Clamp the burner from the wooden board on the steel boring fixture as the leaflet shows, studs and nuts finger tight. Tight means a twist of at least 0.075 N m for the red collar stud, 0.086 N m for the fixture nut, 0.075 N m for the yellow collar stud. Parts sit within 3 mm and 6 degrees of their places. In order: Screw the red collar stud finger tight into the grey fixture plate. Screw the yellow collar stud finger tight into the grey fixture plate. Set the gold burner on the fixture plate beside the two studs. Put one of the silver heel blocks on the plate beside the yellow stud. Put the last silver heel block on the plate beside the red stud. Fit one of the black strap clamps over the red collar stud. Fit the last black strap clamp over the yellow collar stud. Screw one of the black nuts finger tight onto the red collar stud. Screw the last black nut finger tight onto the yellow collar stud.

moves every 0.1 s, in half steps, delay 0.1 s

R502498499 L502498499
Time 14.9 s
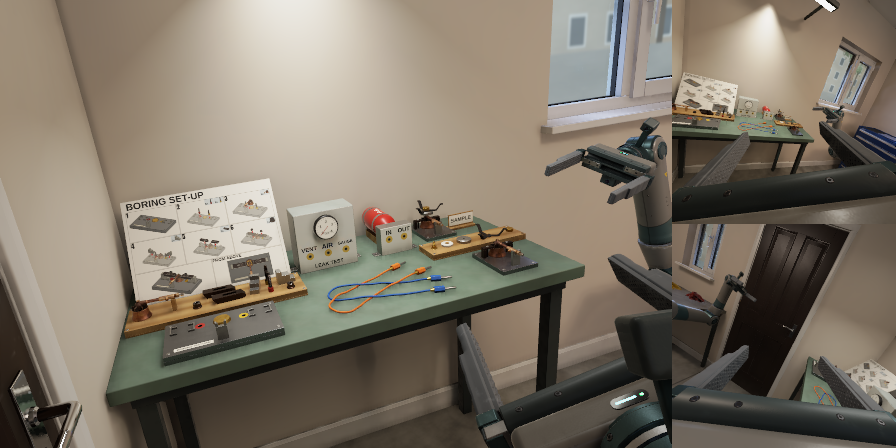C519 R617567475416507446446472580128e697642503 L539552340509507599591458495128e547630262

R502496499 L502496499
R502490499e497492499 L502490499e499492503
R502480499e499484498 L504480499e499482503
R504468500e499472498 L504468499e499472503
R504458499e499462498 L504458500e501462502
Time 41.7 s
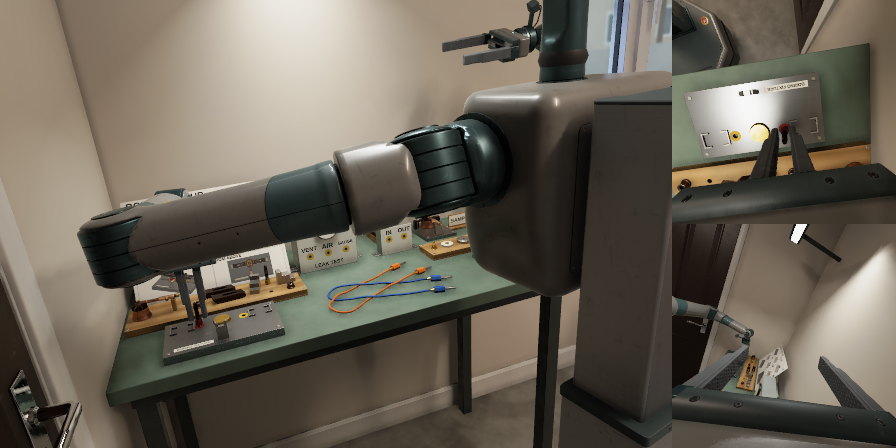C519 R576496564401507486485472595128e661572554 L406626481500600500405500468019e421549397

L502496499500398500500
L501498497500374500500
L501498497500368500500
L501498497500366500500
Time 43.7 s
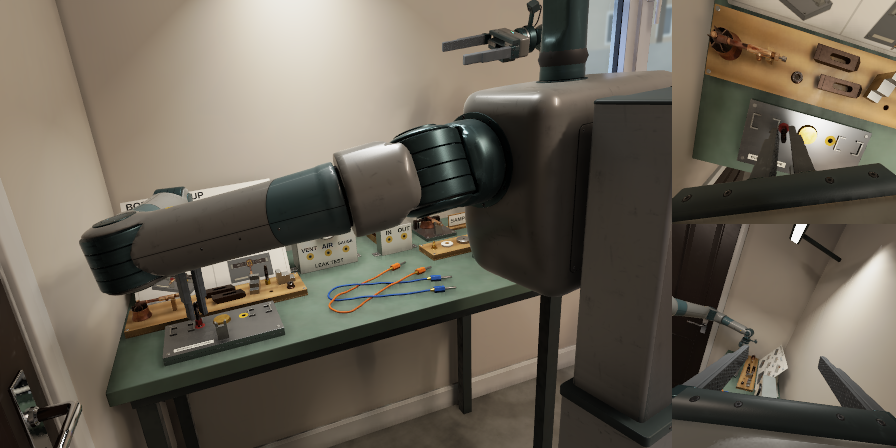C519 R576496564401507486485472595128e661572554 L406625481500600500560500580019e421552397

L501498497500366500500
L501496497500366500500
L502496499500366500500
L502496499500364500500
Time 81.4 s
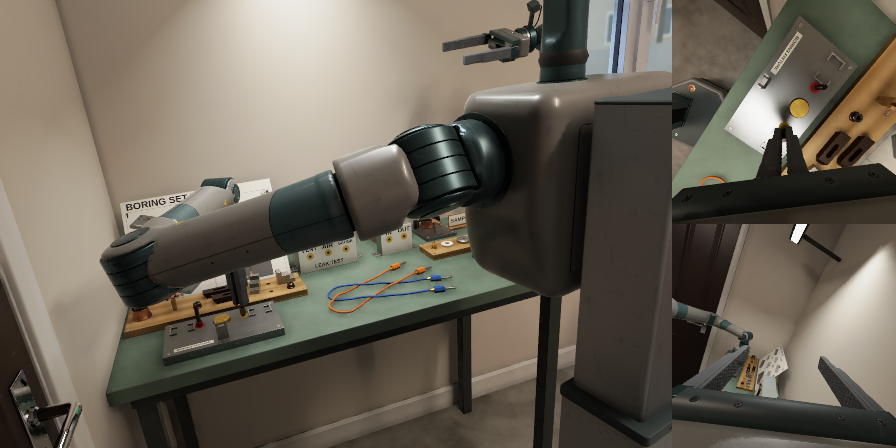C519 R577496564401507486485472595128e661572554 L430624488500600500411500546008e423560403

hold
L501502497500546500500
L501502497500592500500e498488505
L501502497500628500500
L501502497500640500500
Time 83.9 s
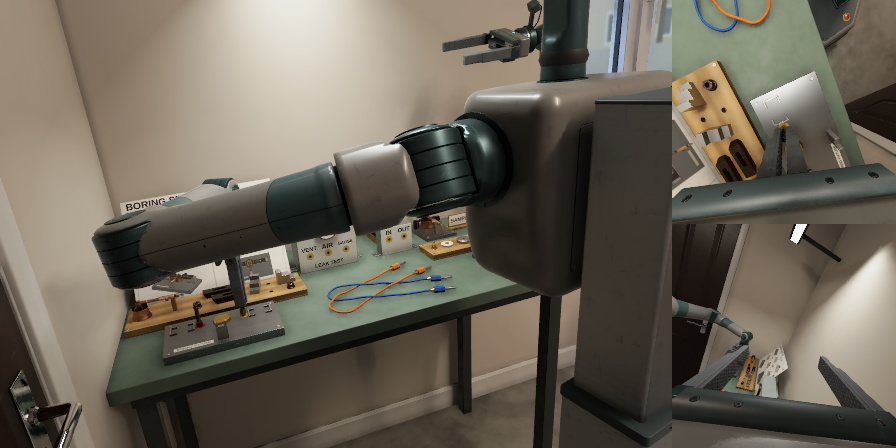C519 R577496564401507487485472595128e661572554 L430624488500600500482500402008e421553404

L501502497500644500500
L501502497500644500500e498490507
L501502497500644500500
L501502497500638500500
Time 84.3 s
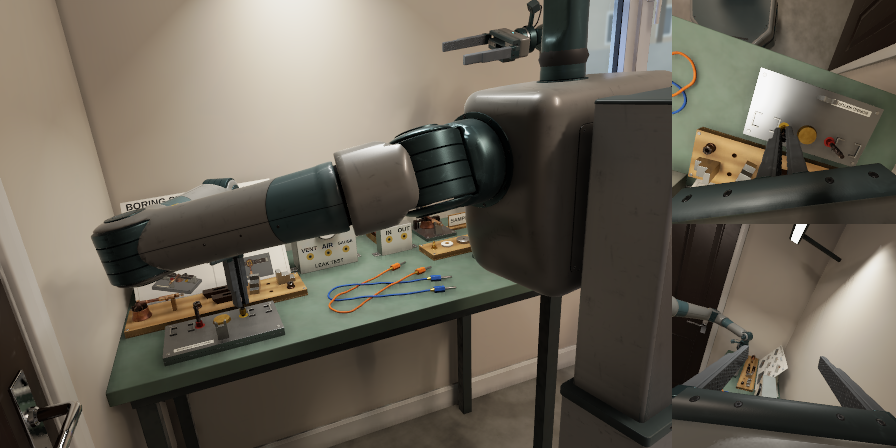C519 R577496564401507486485472595128e661572554 L430624488500600500416500446008e421552404

L501502497500600500500
L501502497500556500500
hold
hold
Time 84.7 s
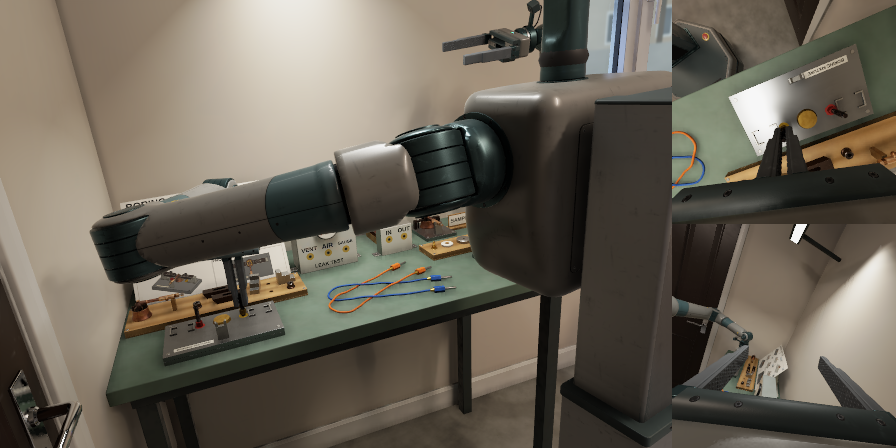C519 R577496564401507486485472595128e661572554 L430624488500600500400500496008e421551404

hold
hold
L501502497500500500511
hold
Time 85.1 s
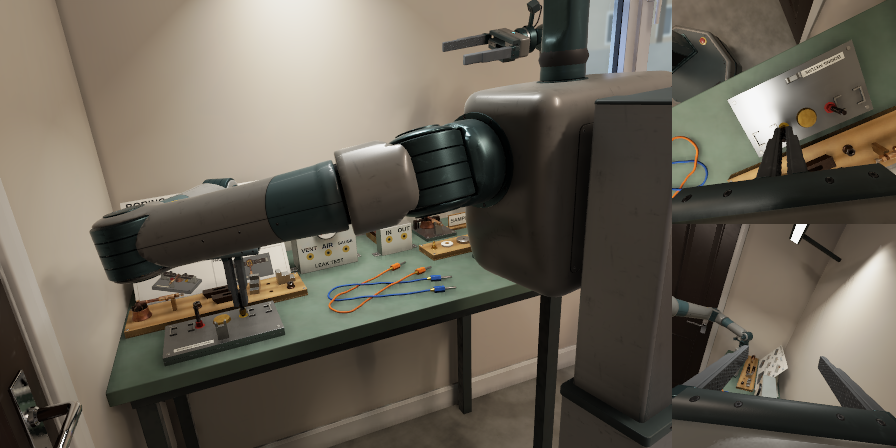C519 R577496564401507486485472595128e661572554 L430624488500600500400500498019e421551404

hold
hold
L502498499500478500500
L502498499500436500500
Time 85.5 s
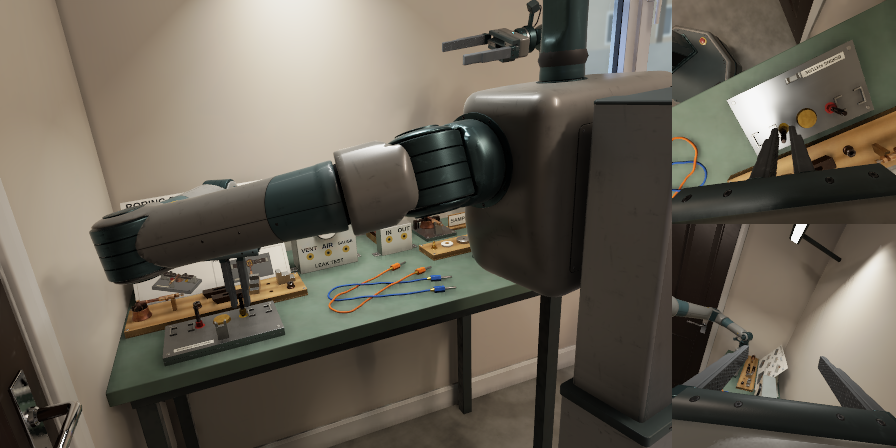C519 R576496564401507486485472595128e661572554 L430625488500600500400500497019e421551404

L502498499500396500500
L501498497500374500500
L501498497500368500500
L501498497500366500500
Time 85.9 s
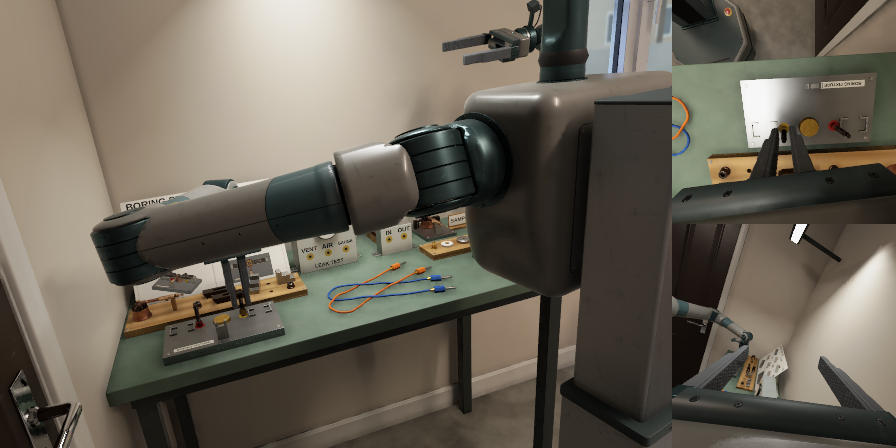C519 R576496564401507486485472595128e661572554 L430625488500600500417500444019e421552403

L502498499500366500500e500502506
L502498499500364500500
L500496500500364500500
L501498497500364500500
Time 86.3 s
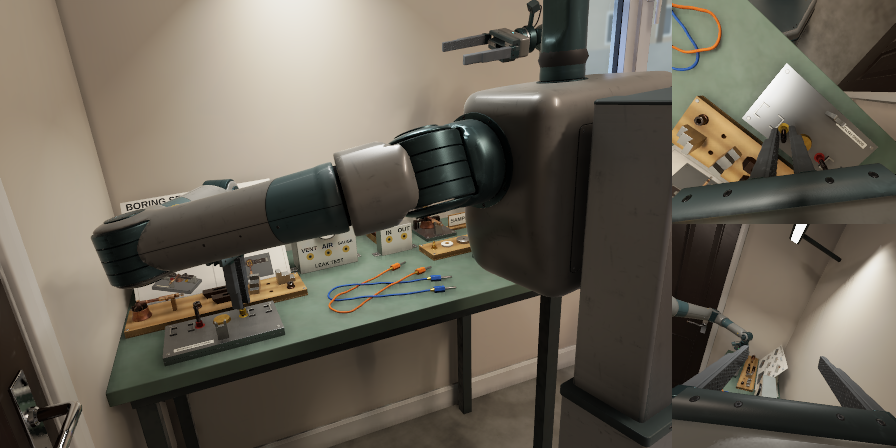C519 R576496564401507486485472595128e661572554 L430625488500600500480500402019e421553404

L501498497500366500500
L501498497500366500500
L502496499500366500500
L502498499500364500500
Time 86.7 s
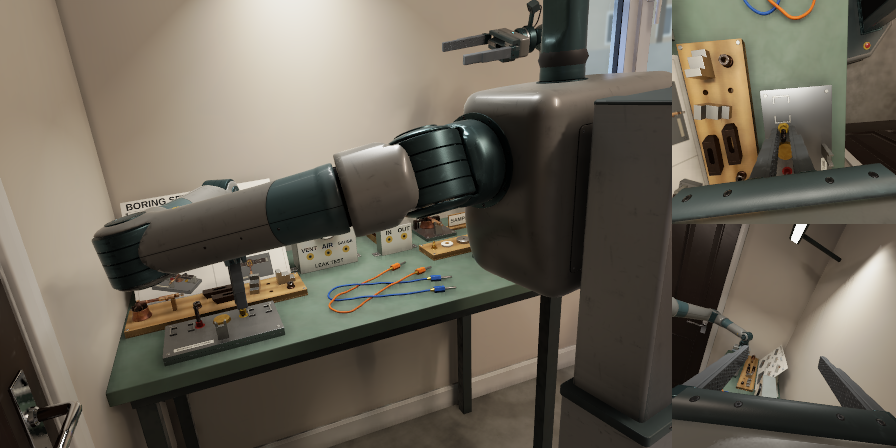C519 R576496564401507486485472595128e661572554 L430624488500600500554500416019e422554403

L502498499500364500500
L501498497501364502500e501506504
L501498497501364502500
L501498497500366500500
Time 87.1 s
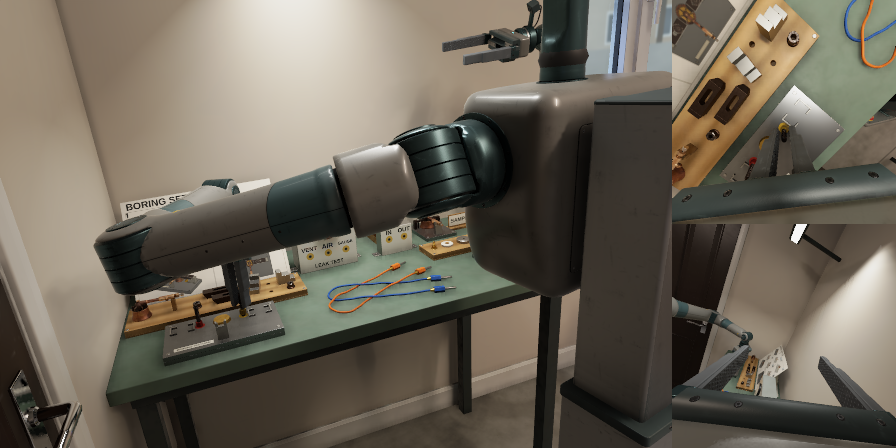C519 R576496564401507486485472595128e661572554 L430624488500600500598500478019e422555403

L502498499500366500500
L500498500500366500500
L502498499500364500500e501504508
L501498497500364500500
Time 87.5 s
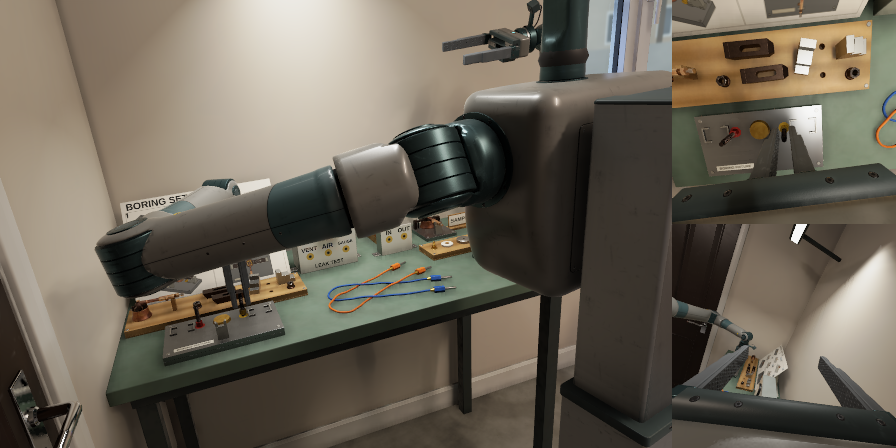C519 R576496564401507486485472595128e661572554 L430624488500600500585500553019e422557403

L501498497500364500500
L502498499500366500500
L502498499500366500500
L502498499500366500500
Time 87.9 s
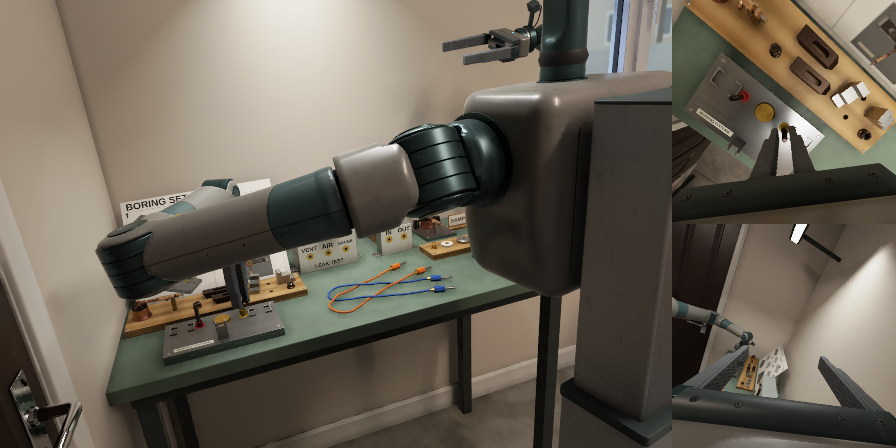C519 R577496564401507486485472595128e661572554 L430624488500600500524500597019e422558403

L502496499501364502500
L501498497500364500500
L501498497500364500500e501506504
L501498497500366500500
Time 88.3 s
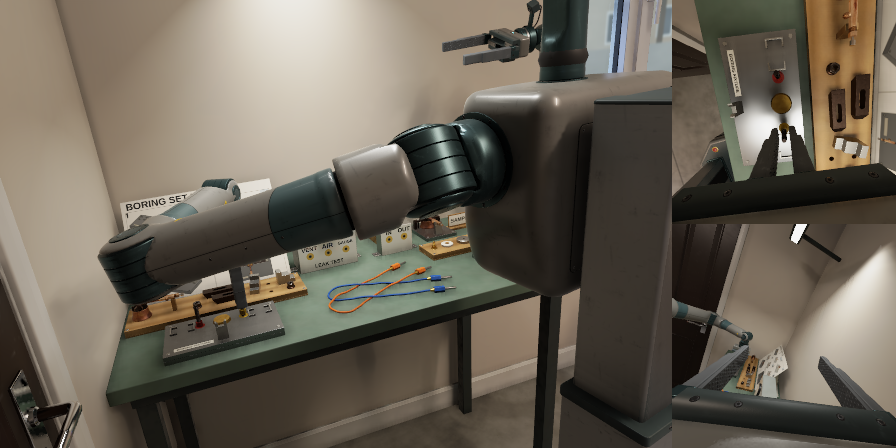C519 R577496564401507486485472595128e661572554 L430624488500600500448500586019e423559403

L502498499500388500500
L502498499500430500500
hold
hold
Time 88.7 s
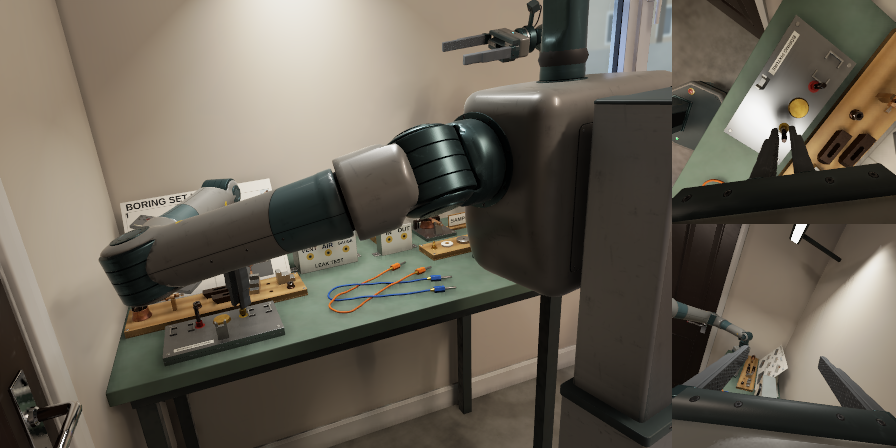C519 R577496564401507486485472595128e661572554 L430624488500600500410500543019e423560403

L501498497500498500481
hold
hold
hold
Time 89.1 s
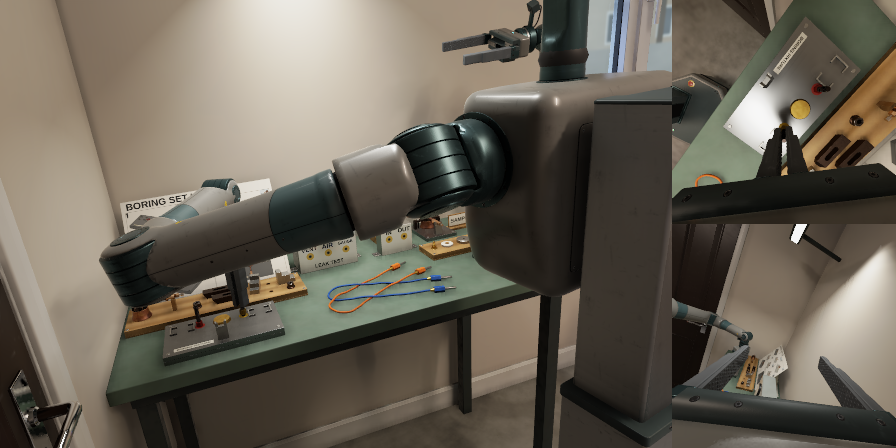C519 R577496564401507486485472595128e661572554 L430624488500600500409500541008e423560403

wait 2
L501498497500544500500
L502498499500586500500
L502498499500620500500
L502498499500632500500
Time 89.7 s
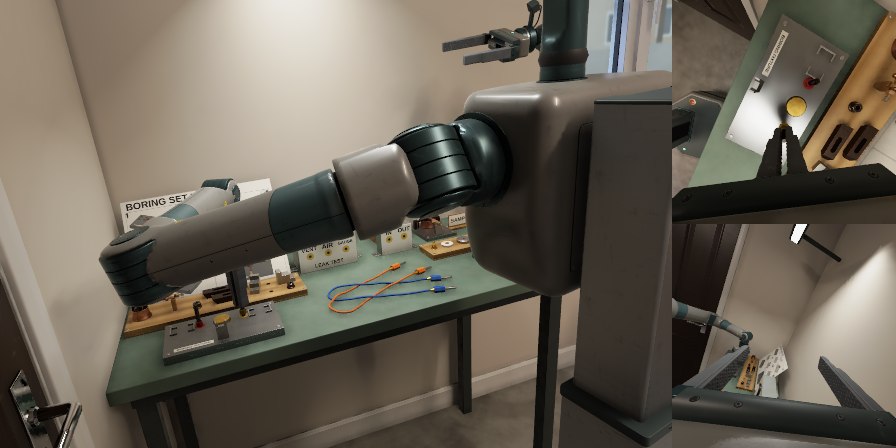C519 R577496564401507486485472595128e661572554 L430624488500600500430500572008e423559403

L501498497500634500500
L501498497500636500500e498488505
L501498497500636500500
L501498497500636500500
